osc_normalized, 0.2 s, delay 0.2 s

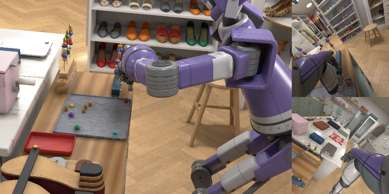R 517 -324 421, 0 0 -100, 100 0 0, 96, tips 15 -12 123, 21 106 124, 4 106 125, -13 107 122. L 452 -8 66, 3 -9 -100, -29 95 -9, 11, tips 18 -28 107, 18 -66 108, 7 -43 74, -10 -40 66. Base. Camera 343 1640 879, 2 -89 -46, -99 -7 9

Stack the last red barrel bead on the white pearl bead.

[0.000, 0.000, 0.000, 0.000, 0.000, 0.000, -1.00, 0.000, 0.000, 0.000, 0.000, 0.000, 0.000, 0.000, 0.000, 0.000, 0.000, 0.000, 0.000, 0.002, 0.002, -0.056, 0.000, 0.000, 0.000, 0.76, 0.000, 0.000, 0.000, 0.000, 0.000, 0.000, 0.000, 0.000, 0.000, 0.000, 0.000, 0.000, 0.000, 0.000, 0.000]
